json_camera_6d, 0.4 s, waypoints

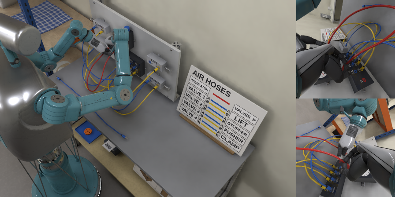R -176 -249 1558, 17 48 86, -67 -59 46, 0, tips 18 36 107, 19 53 109, 7 46 62. L -233 -262 1631, 32 14 94, -77 -53 34, 0, tips 17 -36 106, 19 -53 108, 7 -45 63. Base. Camera 1337, 0 -64 -77
{"right": {"position": [-0.176, -0.249, 1.558], "rotation": [-0.726, 0.650, -0.224, -0.667, -0.588, 0.457], "gripper": 0.000, "thumb": [0.018, 0.036, 0.107], "index": [0.019, 0.053, 0.109], "middle": [0.007, 0.046, 0.062]}, "left": {"position": [-0.233, -0.262, 1.631], "rotation": [-0.548, 0.834, 0.059, -0.773, -0.532, 0.345], "gripper": 0.000, "thumb": [0.017, -0.036, 0.106], "index": [0.019, -0.053, 0.108], "middle": [0.007, -0.045, 0.063]}, "base": [0.000, 0.000, 0.000]}

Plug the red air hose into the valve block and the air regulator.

{"right": {"position": [-0.175, -0.248, 1.556], "rotation": [-0.725, 0.650, -0.230, -0.670, -0.586, 0.457], "gripper": 0.000, "thumb": [0.018, 0.042, 0.104], "index": [0.020, 0.048, 0.106], "middle": [0.007, 0.046, 0.062]}, "left": {"position": [-0.233, -0.261, 1.630], "rotation": [-0.549, 0.834, 0.059, -0.774, -0.533, 0.342], "gripper": 0.000, "thumb": [0.018, -0.042, 0.103], "index": [0.020, -0.048, 0.105], "middle": [0.007, -0.045, 0.063]}, "base": [0.000, -0.001, 0.000]}
